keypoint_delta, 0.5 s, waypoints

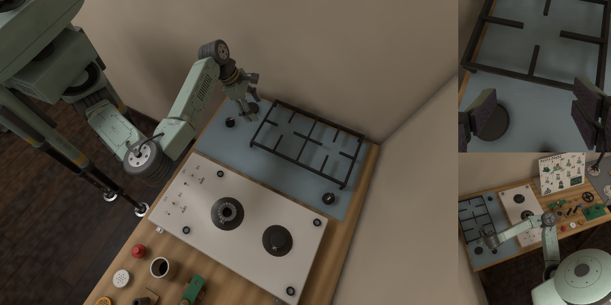R 72 729 546, 52 84 -16, -29 0 -96, 79. Base. Camera 835, -2 89 45, 100 2 0

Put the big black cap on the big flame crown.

R490526565494499515511500510 B500500500
